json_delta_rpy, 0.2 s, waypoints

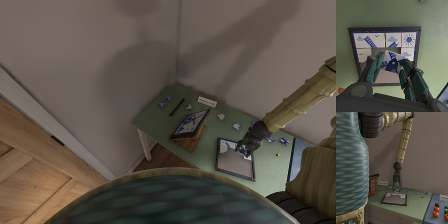R 423 -502 92, 0 -2 -100, -66 -75 2, 49. Camera 126 -8 883, 63 -8 -77, -12 -99 0

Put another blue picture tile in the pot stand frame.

{"arm": {"position": {"x": 9.7, "y": 19.4, "z": -15.5}, "rotation": {"roll": 0.5, "pitch": -0.1, "yaw": 13.0}, "grip": 0.39}}
